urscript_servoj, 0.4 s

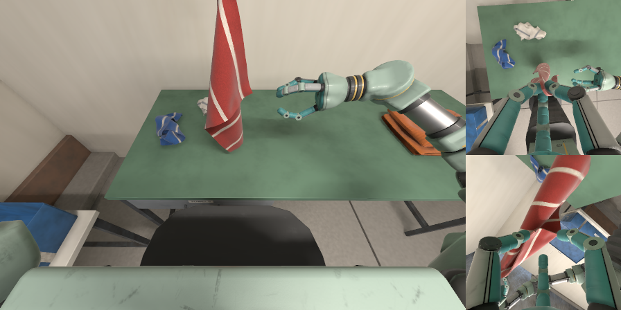R joints 67 60 -55 107 -61 58 15, 495 -141 1115, 17 95 -26, -98 13 -17, 51, tips 0 -33 146, 29 17 146, -29 16 147. L joints 144 6 -105 57 -95 118 -55, 516 23 1360, 37 -6 -93, 39 -90 22, 0, tips 0 11 148, 3 -5 148, -6 -5 148. Torso joints 336. Base. Head 0 52. Camera 101 -2 1363, 61 0 -79, 0 -100 0
servoj([1.1767, 1.0494, -0.9559, 1.8697, -1.0729, 1.0056, 0.2572]) # right
rq_move(164) # right
set_thumb([0.000, -0.033, 0.146]) # right
set_index([0.029, 0.017, 0.146]) # right
set_middle([-0.029, 0.016, 0.147]) # right
servoj([2.5197, 0.1101, -1.8376, 0.9928, -1.6503, 2.0615, -0.9563]) # left
rq_move(254) # left
set_thumb([0.000, 0.011, 0.148]) # left
set_index([0.003, -0.005, 0.148]) # left
set_middle([-0.006, -0.005, 0.148]) # left
set_torso([0.336])
set_base([0.000, 0.000, 0.0000])
set_head([-0.0004, 0.9085])

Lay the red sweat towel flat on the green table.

rq_move(165) # right
servoj([2.5208, 0.1179, -1.8371, 1.0014, -1.6506, 2.0601, -0.9542]) # left
rq_move(159) # left
set_thumb([0.000, -0.025, 0.121]) # left
set_index([-0.036, 0.021, 0.103]) # left
set_middle([0.034, 0.019, 0.105]) # left
set_head([-0.0031, 0.9080])
